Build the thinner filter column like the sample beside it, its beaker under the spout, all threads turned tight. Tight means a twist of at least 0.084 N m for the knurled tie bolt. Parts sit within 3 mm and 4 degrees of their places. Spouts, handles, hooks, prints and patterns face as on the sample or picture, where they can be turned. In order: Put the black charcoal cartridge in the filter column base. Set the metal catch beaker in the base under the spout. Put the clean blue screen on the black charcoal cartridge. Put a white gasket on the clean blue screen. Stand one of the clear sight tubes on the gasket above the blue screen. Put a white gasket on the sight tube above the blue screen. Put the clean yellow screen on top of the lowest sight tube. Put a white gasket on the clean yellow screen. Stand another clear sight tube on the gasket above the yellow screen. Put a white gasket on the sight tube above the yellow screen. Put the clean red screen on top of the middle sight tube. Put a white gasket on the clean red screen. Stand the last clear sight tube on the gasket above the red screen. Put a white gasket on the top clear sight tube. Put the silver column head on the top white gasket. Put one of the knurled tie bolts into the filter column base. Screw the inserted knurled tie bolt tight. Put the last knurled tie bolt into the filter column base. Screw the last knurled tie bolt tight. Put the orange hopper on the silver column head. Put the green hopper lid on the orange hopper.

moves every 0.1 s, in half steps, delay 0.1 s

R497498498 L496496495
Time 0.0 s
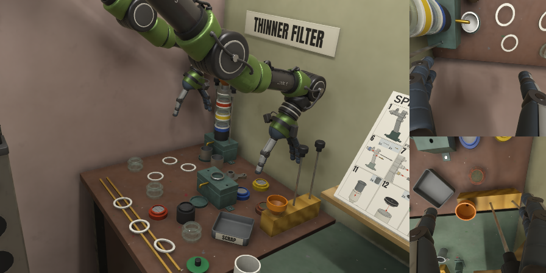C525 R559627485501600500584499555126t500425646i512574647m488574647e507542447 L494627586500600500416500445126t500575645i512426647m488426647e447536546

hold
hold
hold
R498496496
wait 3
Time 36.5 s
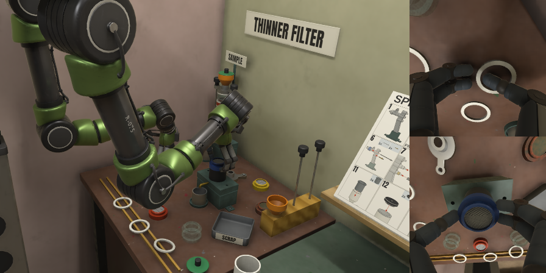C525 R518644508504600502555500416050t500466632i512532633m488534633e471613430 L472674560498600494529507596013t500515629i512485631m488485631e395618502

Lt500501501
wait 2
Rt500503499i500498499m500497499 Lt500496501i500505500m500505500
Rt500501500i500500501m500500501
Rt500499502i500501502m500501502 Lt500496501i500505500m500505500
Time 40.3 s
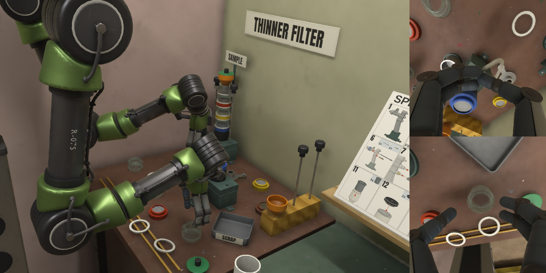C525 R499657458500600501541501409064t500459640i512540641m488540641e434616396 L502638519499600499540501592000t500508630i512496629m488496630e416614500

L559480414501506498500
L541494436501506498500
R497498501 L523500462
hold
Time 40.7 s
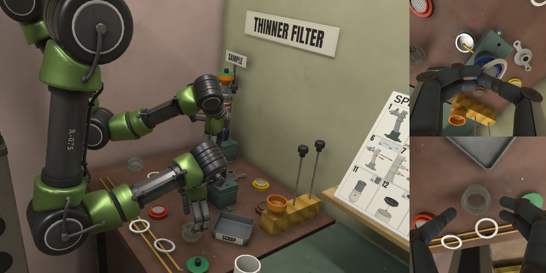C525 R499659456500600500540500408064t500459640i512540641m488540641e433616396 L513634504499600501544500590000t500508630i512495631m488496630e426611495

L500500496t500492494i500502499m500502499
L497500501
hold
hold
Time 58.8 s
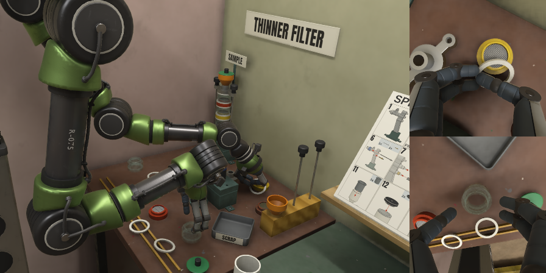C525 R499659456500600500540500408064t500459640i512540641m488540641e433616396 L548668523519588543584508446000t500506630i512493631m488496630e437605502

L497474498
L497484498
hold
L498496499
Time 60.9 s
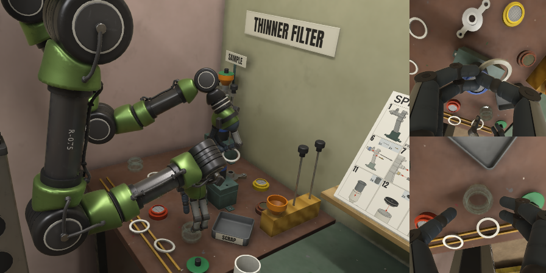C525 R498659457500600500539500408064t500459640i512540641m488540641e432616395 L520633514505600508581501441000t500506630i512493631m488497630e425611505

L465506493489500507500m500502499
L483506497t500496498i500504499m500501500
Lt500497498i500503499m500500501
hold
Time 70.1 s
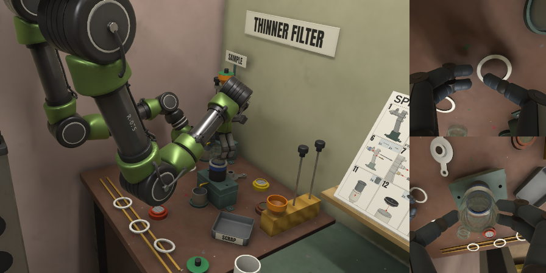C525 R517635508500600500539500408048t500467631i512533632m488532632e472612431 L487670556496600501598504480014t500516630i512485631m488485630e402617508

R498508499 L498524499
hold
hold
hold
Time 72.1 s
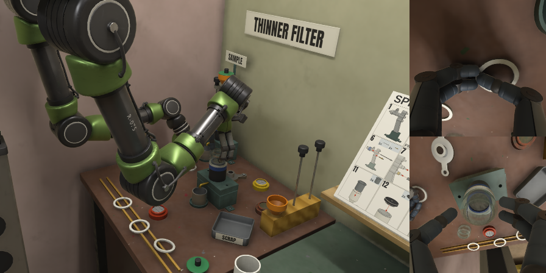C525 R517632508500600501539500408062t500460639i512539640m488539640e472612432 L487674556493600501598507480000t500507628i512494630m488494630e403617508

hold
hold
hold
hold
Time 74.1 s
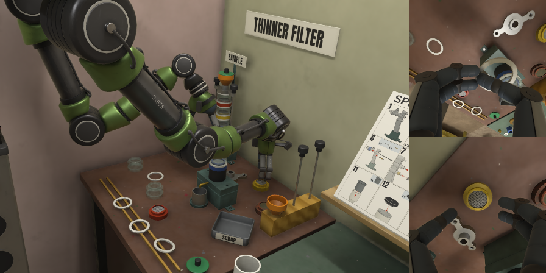C525 R557661526500600500497500400061t500460638i512538639m488538639e495596449 L505625522499600501594501467000t500507629i512494631m488494630e417614507

L545490417
L531508441499504497500
L517512468
L507508485498502499500
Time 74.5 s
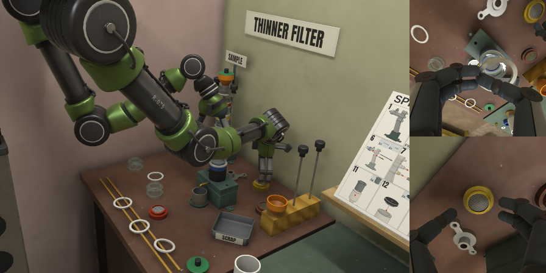C525 R558662526500600500497500400061t500460638i512538639m488538639e495596449 L511625512500600501593501464000t500507629i512494631m488494630e421613505

hold
hold
hold
hold
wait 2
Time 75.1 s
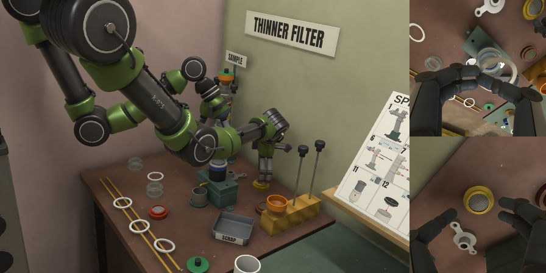C525 R557662527500600500497500400061t500460638i512538639m488538639e495596449 L511625511500600500593500463000t500507629i512494631m488494630e421613504

L497498501
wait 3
R498510499 L497510498505500508500
R498522499 L497522498509500512500
R499538497 L497528498507500511500
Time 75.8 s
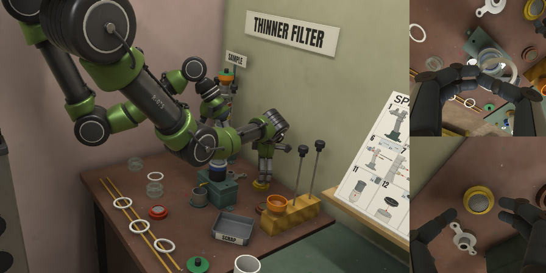C525 R557663527500600500497500400061t500460638i512538639m488538639e495596449 L511626511498600501593502463000t500507629i512494631m488494630e421613504

R499546497 L497526498
R499544497 L497518498
R498534499
R498520499
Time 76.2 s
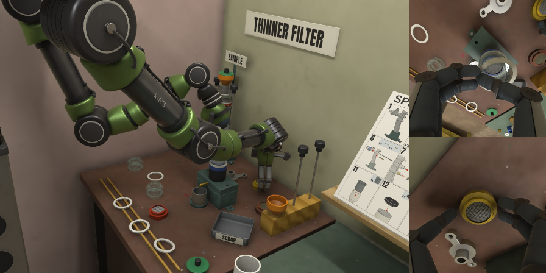C525 R558670526500600500497500400061t500460638i512538639m488538639e496594450 L511630511494600504593507464000t500507629i512494631m488494630e421613504

R498508499
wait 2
Ri500501501m500501501
hold
Rt500505493i500495493m500495493 Lt500498499i500502498m500502499
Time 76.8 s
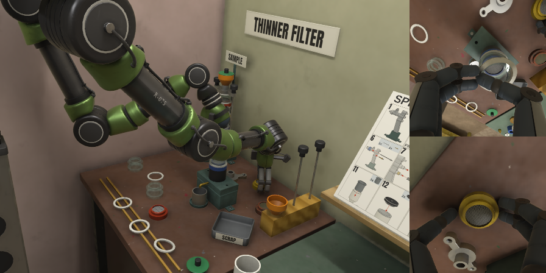C525 R558672527500600500497500400061t500460638i512538639m488538639e497593451 L511631510494600504593507463000t500507629i512494631m488494630e421613503

R497506498 Lt500499500i500501500m500501500
R498504499t500505493i500495493m500495493 Lt500502500i500498500m500498500
R498502499t500501500i500501500m500501500 Lt500503500i500497500m500497500
Rt500503501i500499501m500499501 L498492499t500506500i500494500m500494500
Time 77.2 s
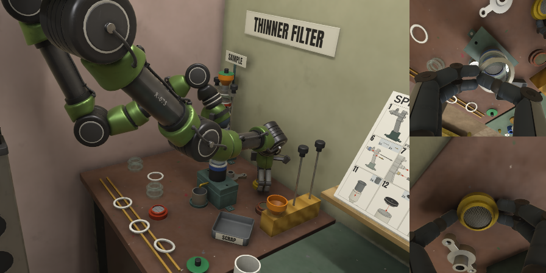C525 R558673527500600500497500400052t500464631i512534632m488534632e497593451 L511631511494600503593507463000t500507629i512494631m488494630e421613504

Rt500505500i500497501m500496501 L498482499t500507500i500492500m500493500
Rt500507499i500494500m500494500 L498472499i500494500
L498468499
Rt500506498i500495499m500495499 L498474499t500502501
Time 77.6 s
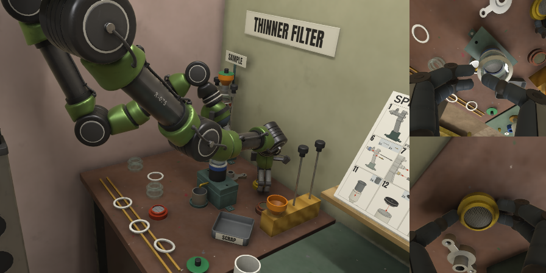C525 R558673527500600500497500400051t500466632i512534633m488534633e497593451 L511628511494600504593507463011t500514629i512486631m488487630e422612504

L497484501
hold
L498496499
hold
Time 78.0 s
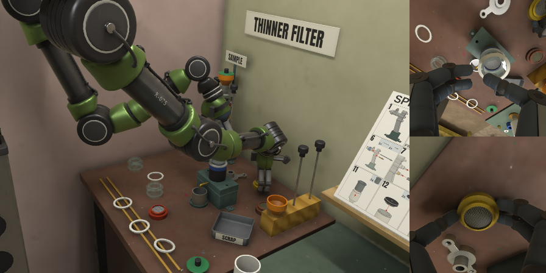C525 R558673527500600500497500400050t500466632i512533634m488533634e497593451 L511625511494600504593507463014t500516630i512485631m488486630e424612504

hold
R498486499 L490492501
R497470498 L477490503
R490444497 L455508505499500497500
R478422489 L432532508496500495500
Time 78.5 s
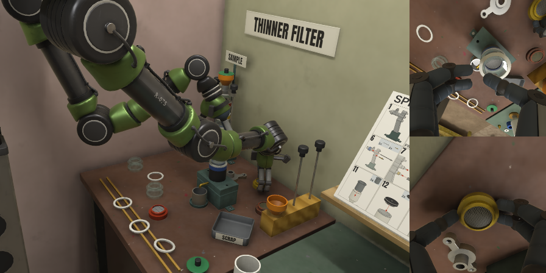C525 R558670527500600501497501400050t500466632i512533634m488533634e495595450 L509624511494600503593507463014t500516630i512485631m488486630e421612504

R463402480 L413560513497500493500
R449390472 L405580515495500492500
R439386466 L413596513497500493500
R434388462 L428604511497500493500
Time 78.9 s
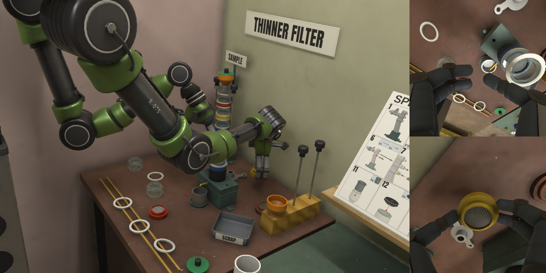C525 R553657524501600501497501400050t500466632i512533634m488533634e490600445 L497633513497600502593503463014t500516630i512485631m488486630e407616503

R429390462 L454594507
R426396460 L472576504
R417402459 L487546502
R409412457
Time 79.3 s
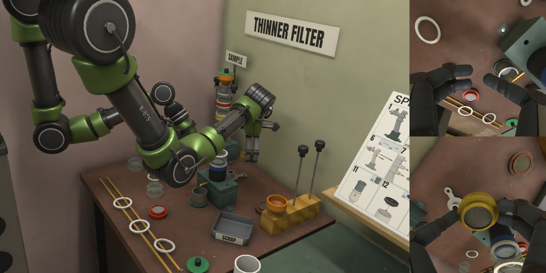C525 R540636518501600501497501400050t500466632i512533634m488533634e481607439 L488650515500600500593500463014t500516630i512485631m488486630e391618499

R400432456
R398452457
R412478463
R434498474
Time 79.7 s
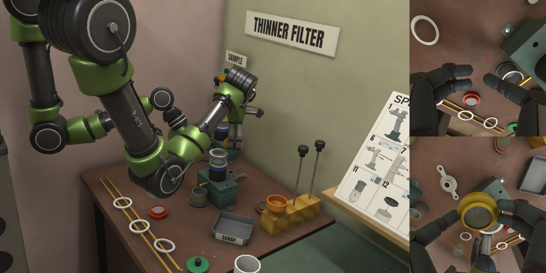C525 R526626511501600501497501400050t500466632i512533634m488533634e475610435 L488651515500600500593500463014t500516630i512485631m488486630e390618499

R463506484
hold
hold
hold
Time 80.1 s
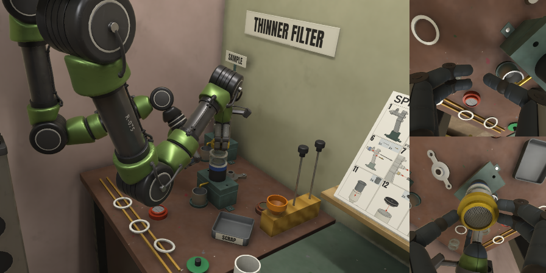C525 R518626508501600501497501400050t500466632i512533634m488533634e470613431 L487651515500600500593500463014t500516630i512485631m488486630e391618499

hold
R494506499
R490514497
R490522497
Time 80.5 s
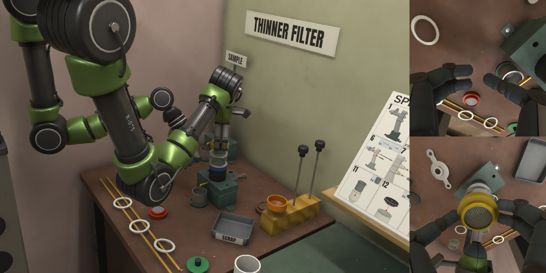C525 R517627508500600500497500400050t500466632i512533634m488533634e469613431 L488651515500600500593500463014t500516630i512485631m488486630e391618499

R495524497
R497524498
R498520499
R498512499
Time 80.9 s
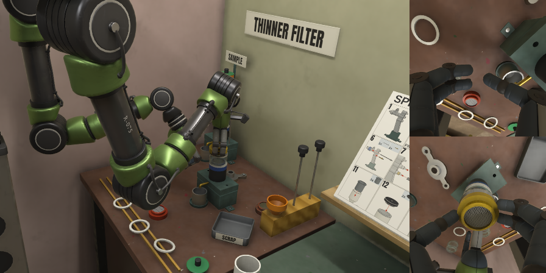C525 R516631508500600500497500400050t500466632i512533633m488533634e468614429 L488651515500600500593500463014t500516630i512485631m488486630e391618499

hold
hold
R498496499
R498488499
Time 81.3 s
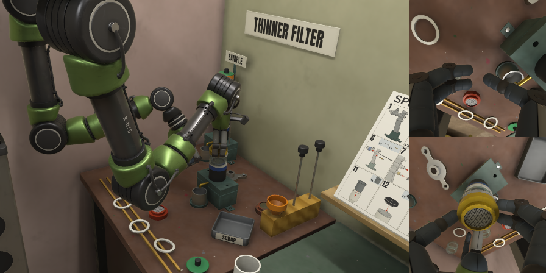C525 R516631508501600501497501400050t500466632i512533633m488533634e468614429 L487651515500600500593500463014t500516630i512485631m488486630e391618499

R498482499
R498478499
R498482499
hold
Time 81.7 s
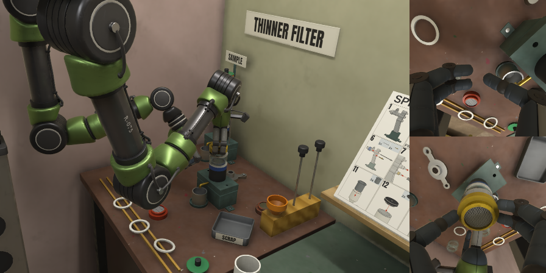C525 R516629508500600501497501400050t500466632i512533633m488533634e469613430 L488651515500600500593500463014t500516630i512485631m488486630e391618499

hold
hold
hold
R498508499501500505500
R498514499501500510500
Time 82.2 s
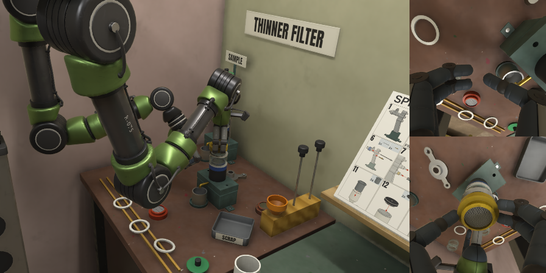C525 R516628508500600501497501400050t500466632i512533633m488533634e469613430 L488651515500600500593500463014t500516630i512485631m488486630e391618499

R499520497t500505500m500495498
R498518499
R498514499
hold
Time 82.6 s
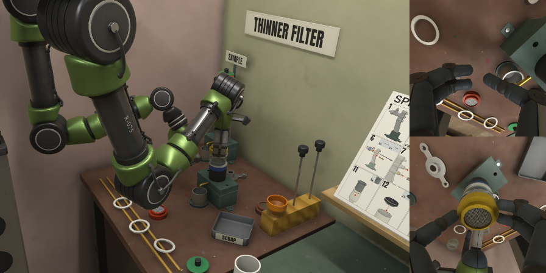C525 R517631508496600501497501400050t500465633i512533633m488533633e469613430 L488651515500600500593500463014t500516630i512485631m488486630e391618499

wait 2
R499500497
hold
R502500497
R502500497
R505500496
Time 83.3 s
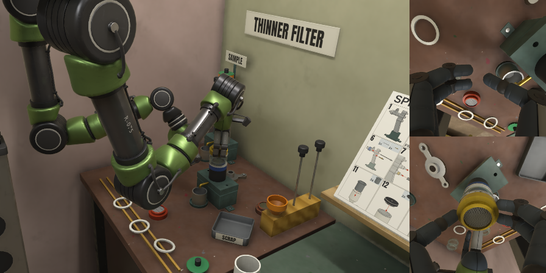C525 R517632508496600501497501400050t500465633i512533633m488533633e469613429 L488651515500600500593500463014t500516630i512485631m488486630e391618499

hold
R504500498
hold
R498500499
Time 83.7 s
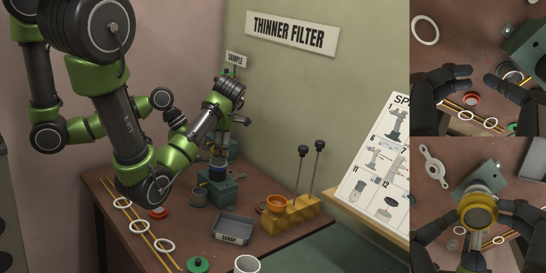C525 R517632508496600501497501400050t500465633i512533633m488533633e469613429 L487651515500600500593500463014t500516630i512485631m488486630e391618499

R496500500
hold
R496500500
R496500500
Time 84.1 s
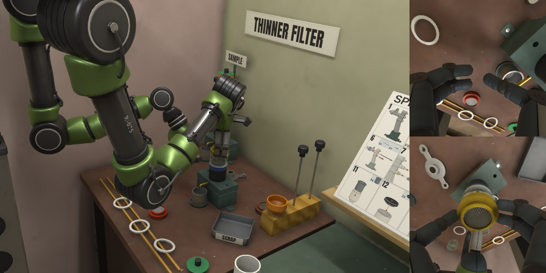C525 R517632508496600501497501400050t500465633i512533633m488533633e469613429 L488651515500600500593500463014t500516630i512485631m488486630e391618499

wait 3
Rt500503499i500498499m500498499
Rt500500499i500499500m500499500
Rt500498502i500501502m500501502
Rt500497505i500503505m500503505
Rt500497507i500503506m500503506
Rt500498504i500503505m500503505
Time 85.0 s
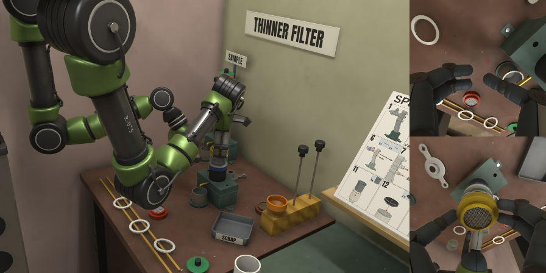C525 R517632508496600501497501400056t500462636i512536636m488536636e469613429 L488651515500600500593500463014t500516630i512485631m488486630e391618499

R498498499t500499502m500502503
Rt500499500i500501501
R498488499i500501500m500501500
R498472499
R498458499
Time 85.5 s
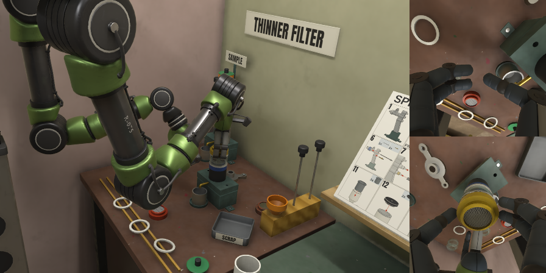C525 R517632508496600501497501400061t500460639i512538640m488538640e469613429 L488651515500600500593500463014t500516630i512485631m488486630e391618499

R498452499
R498458499
hold
hold
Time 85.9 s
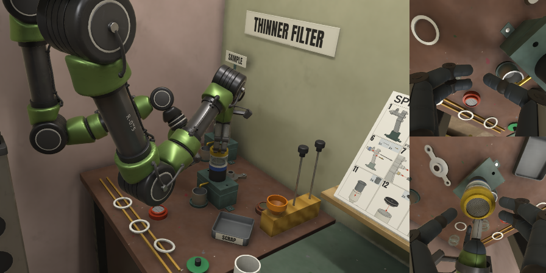C525 R517625508496600501497501400062t500460639i512539640m488539640e471612432 L488651515500600500593500463014t500516630i512485631m488486630e391618499

R499496497
hold
hold
R498498499 L498498499
R498490499e502492501 L498490499e502492501
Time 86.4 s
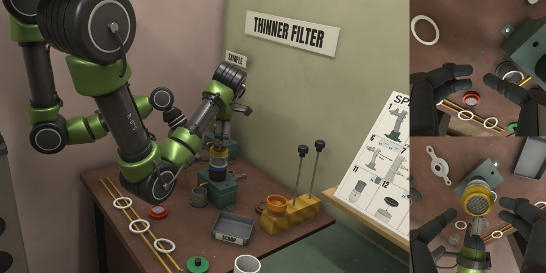C525 R517623508496600501497501400062t500460639i512539640m488539640e472612432 L488651515500600500593500463014t500516630i512485631m488486630e391618499

R498478499e502478501 L498478499e502478501
R498460499e502462501 L498460499e502462501
R498444499e502450504 L498444499e504452500
R498434499e504444505 L498434499e506448501
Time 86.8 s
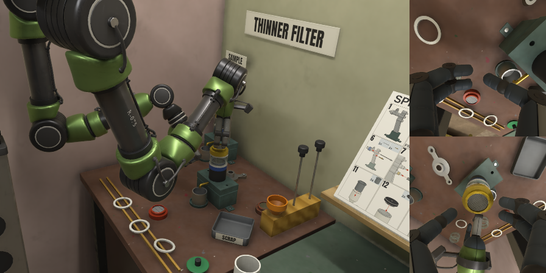C525 R517620508496600501497501400062t500460639i512539640m488539640e472609432 L487648515500600500593500463014t500516630i512485631m488486630e391615499

R498436499e502444504 L498436499e504446500
R498440499e503444502 L498440499e504446500
R498444499e502446501 L499446497e502446501
R498448499e500446500 L499448497e502446501
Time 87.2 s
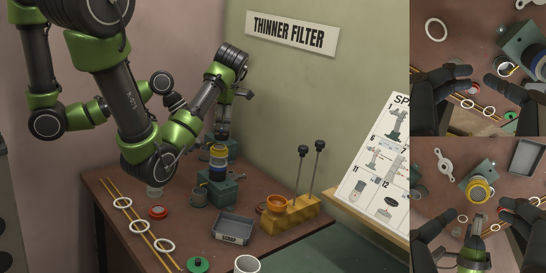C525 R517609508496600501497501400062t500460639i512539640m488539640e472598433 L487636515500600500593500463014t500516630i512485631m488486630e391604499

R498446499e500446500 L498446499e502446501
R498446496e500446500 L498446499e502446501
R498446496e500446500 L498446499e502446501
R498454499e498448496 L498454499e500446500
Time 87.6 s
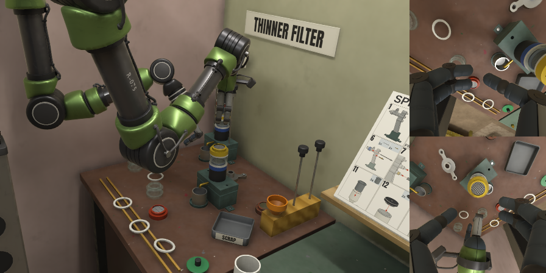C525 R517601508496600501497501400062t500460639i512539640m488539640e472591433 L488629515500600500593500463014t500516630i512485631m488486630e391597499

R498468499e498456496 L498468499e498454499
hold
hold
hold
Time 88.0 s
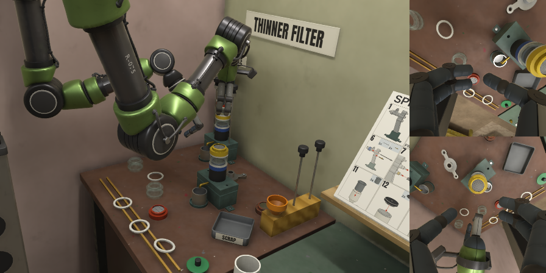C525 R517595508496600501497501400062t500460639i512539640m488539640e472583432 L487623515500600500593500463014t500516630i512485631m488486630e390589499

hold
Rt500507491i500493491m500493491 L492492502500496500500
R497496498t500512491i500488491m500488491 L483492509500490500500
R487498494t500511493i500489493m500489493 L464510521500480500500
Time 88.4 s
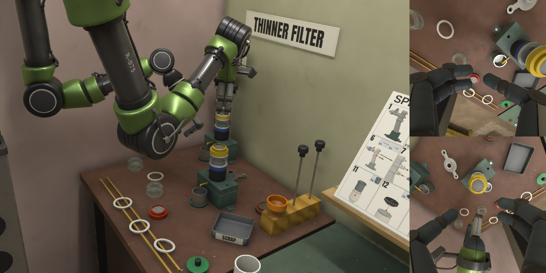C525 R517595508496600501497501400052t500465634i512534635m488534635e472583432 L487622515500600500593500464014t500516630i512485631m488486630e390589499

R476504490500498500500t500510497i500491497m500490497 L448534532500470500500
R455524485500494500500t500510499i500489499m500489499 L431556540500462500500
R436546478501490498500t500502499i500499499m500499499 L423570547500456500500
R420566473501488498500t500504498i500497499m500498499 L419582549500454500500
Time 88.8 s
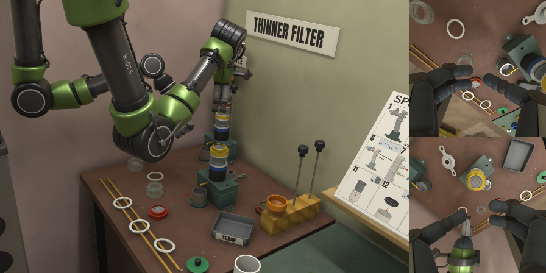C525 R513597507496600501499501400026t500478630i512521631m488521631e469584430 L479628521500600500598500481014t500516630i512485631m488486630e383589496

R412578468501488498500t500505500i500495500m500495500 L420592548500454500500
R406582467498488499500t500504501i500496501m500496501 L424604545502456501500
R404582466498486499500t500504501i500496501m500496501 L431610540503460499500
R401580466500486500500t500501500i500499500m500499500 L442616535503468499500
